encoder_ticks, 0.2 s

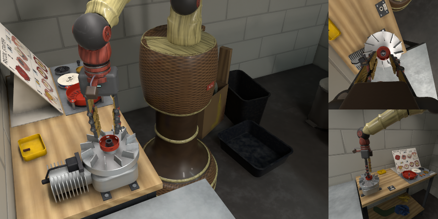R joints 70 38 21 54 0 67 158, 286 -706 186, 0 1 -100, 75 66 1, 41. Torso joints 245. Base. Camera 831 -1110 718, -52 62 -58, 77 64 0
2848,2477,2292,2661,2053,2811,3849,41,245,0,0,2048

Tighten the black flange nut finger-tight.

2848,2473,2293,2665,2052,2812,3832,81,245,0,0,2048
